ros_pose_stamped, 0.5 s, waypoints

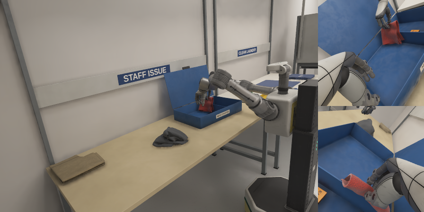R 805 -129 948, 0 0 -100, 9 100 0, 6, tips 17 41 133, 26 63 135, 6 63 135, -11 60 132. L 605 225 1017, 1 -1 -100, -88 47 -2, 40, tips 14 -23 134, 25 -79 135, 7 -79 135, -11 -79 131. Base. Camera -462 1574 1549, 74 -61 -29, -65 -75 -11
right_pose: {position: {x: 0.8048, y: -0.1285, z: 0.9482}, orientation: {x: 0.043, y: 0.999, z: 0.000, w: 0.002}}
right_gripper: {position: 0.0056}
right_thumb: {thumb_x: 0.0171, thumb_y: 0.0415, thumb_z: 0.1332}
right_index: {index_x: 0.0261, index_y: 0.0630, index_z: 0.1353}
right_middle: {middle_x: 0.0064, middle_y: 0.0635, middle_z: 0.1352}
right_ring: {ring_x: -0.0113, ring_y: 0.0601, ring_z: 0.1321}
left_pose: {position: {x: 0.6047, y: 0.2251, z: 1.0168}, orientation: {x: -0.514, y: 0.858, z: -0.008, w: 0.004}}
left_gripper: {position: 0.0398}
left_thumb: {thumb_x: 0.0140, thumb_y: -0.0228, thumb_z: 0.1344}
left_index: {index_x: 0.0248, index_y: -0.0787, index_z: 0.1352}
left_middle: {middle_x: 0.0065, middle_y: -0.0789, middle_z: 0.1353}
left_ring: {ring_x: -0.0114, ring_y: -0.0787, ring_z: 0.1314}
base: {forward: 0.0000, left: 0.0000, turn_left: 0.000}

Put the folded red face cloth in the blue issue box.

right_pose: {position: {x: 0.8023, y: -0.2451, z: 0.8650}, orientation: {x: 0.043, y: 0.999, z: -0.001, w: 0.002}}
right_gripper: {position: 0.0000}
right_thumb: {thumb_x: 0.0192, thumb_y: 0.0637, thumb_z: 0.1240}
right_index: {index_x: 0.0230, index_y: 0.0489, index_z: 0.1298}
right_middle: {middle_x: 0.0061, middle_y: 0.0565, middle_z: 0.1320}
right_ring: {ring_x: -0.0113, ring_y: 0.0582, ring_z: 0.1314}
left_pose: {position: {x: 0.6047, y: 0.2250, z: 1.0167}, orientation: {x: -0.514, y: 0.858, z: -0.008, w: 0.004}}
left_gripper: {position: 0.0399}
left_thumb: {thumb_x: 0.0144, thumb_y: -0.0226, thumb_z: 0.1344}
left_index: {index_x: 0.0248, index_y: -0.0783, index_z: 0.1355}
left_middle: {middle_x: 0.0065, middle_y: -0.0788, middle_z: 0.1356}
left_ring: {ring_x: -0.0115, ring_y: -0.0788, ring_z: 0.1315}
